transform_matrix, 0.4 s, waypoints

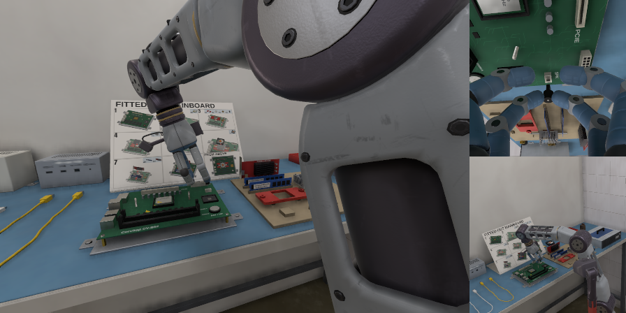R 752 102 58, -2 -34 -94, 100 -7 0, 23, tips 18 -19 130, 18 19 131, -18 12 143, -18 -12 144. Base. Head -19 12. Camera 305 160 214, 92 -32 -22, -32 -95 0
matrix: 0.066 0.998 -0.019 0.752 0.937 -0.068 -0.343 0.102 -0.343 0.004 -0.939 0.058; gripper: 0.023; thumb: 0.018 -0.019 0.130; index: 0.018 0.019 0.131; middle: -0.018 0.012 0.143; ring: -0.018 -0.012 0.144
base: 0.000 0.000 0.000
head: -0.329 0.217

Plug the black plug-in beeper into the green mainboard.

matrix: 0.071 0.997 -0.022 0.752 0.937 -0.074 -0.342 0.102 -0.343 0.004 -0.939 0.047; index: 0.018 0.020 0.131; middle: -0.018 0.004 0.140; ring: -0.018 -0.005 0.141
head: -0.329 0.218
